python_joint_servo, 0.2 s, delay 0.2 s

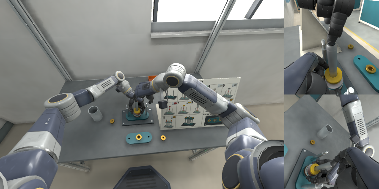R joints 39 63 -72 108 69 -75 -19, 446 -41 190, 17 -3 -98, 25 97 1, 38, tips 15 11 124, 14 83 125, 6 43 74, -10 40 66, -21 39 60. L joints 7 69 -88 38 123 -86 -60, 459 -8 60, -54 5 -84, 8 100 0, 26, tips 15 -18 124, 14 -74 125, 6 -44 65, -10 -40 58, -21 -40 53. Torso joints 589. Base. Head -5 50. Camera 109 -8 646, 64 -5 -77, -9 -100 0
right.servo_j([0.676, 1.095, -1.251, 1.885, 1.203, -1.314, -0.324])
right.gripper.move(0.038)
right.move_thumb(0.015, 0.011, 0.124)
right.move_index(0.014, 0.083, 0.125)
right.move_middle(0.006, 0.043, 0.074)
right.move_ring(-0.010, 0.040, 0.066)
right.move_little(-0.021, 0.039, 0.060)
left.servo_j([0.131, 1.206, -1.542, 0.660, 2.144, -1.498, -1.046])
left.gripper.move(0.026)
left.move_thumb(0.015, -0.018, 0.124)
left.move_index(0.014, -0.074, 0.125)
left.move_middle(0.006, -0.044, 0.065)
left.move_ring(-0.010, -0.040, 0.058)
left.move_little(-0.021, -0.040, 0.053)
torso.move(0.589)
base.move(0.000, 0.000, 0.000)
head.move(-0.086, 0.872)

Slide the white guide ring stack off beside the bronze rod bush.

right.servo_j([0.672, 1.091, -1.263, 1.878, 1.192, -1.317, -0.322])
right.gripper.move(0.039)
right.move_index(0.015, 0.085, 0.125)
right.move_middle(0.006, 0.043, 0.075)
right.move_ring(-0.010, 0.041, 0.066)
left.servo_j([0.135, 1.213, -1.538, 0.669, 2.145, -1.503, -1.037])
left.gripper.move(0.012)
left.move_thumb(0.018, -0.050, 0.115)
left.move_index(0.020, -0.042, 0.115)
left.move_middle(0.006, -0.045, 0.063)
left.move_ring(-0.010, -0.041, 0.057)
left.move_little(-0.021, -0.041, 0.052)
